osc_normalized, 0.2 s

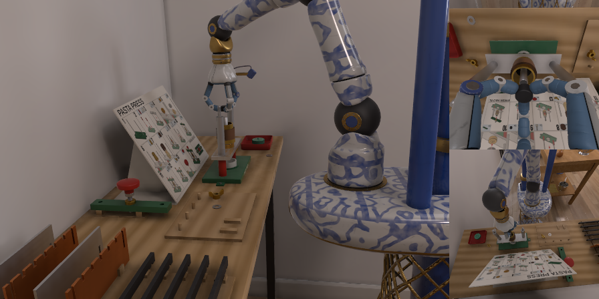R 433 -209 999, 0 0 -100, 53 85 0, 21, tips 0 -18 131, 16 9 131, -16 9 132. Base. Camera 207 1108 1273, 17 -94 -29, -99 -16 -5

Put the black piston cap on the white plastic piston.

[0.000, 0.000, 0.000, 0.000, 0.000, 0.000, 0.92, 0.000, 0.000, 0.000, 0.000, 0.000, 0.000, 0.000, 0.000, 0.000, 0.000, 0.000, 0.000]
